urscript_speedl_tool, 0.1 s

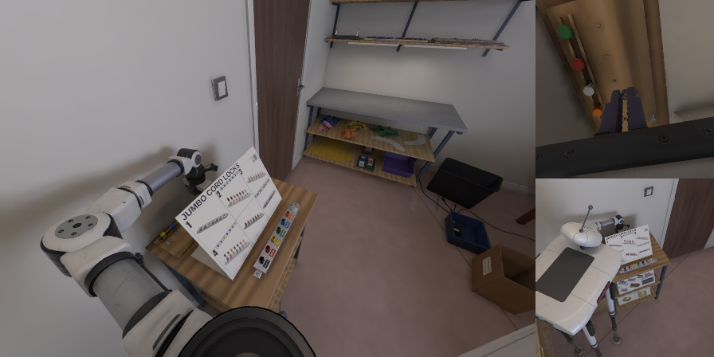R -273 592 522, 1 100 0, 89 -1 -46, 8. Base. Camera 675, 0 66 75, 100 0 0

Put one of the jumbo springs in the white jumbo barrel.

speedl(in_tool([0.039, 0.033, -0.221, 0.00, 0.00, 0.00]), a=5)
rq_move(255)
set_base([0.000, 0.000, 0.00])
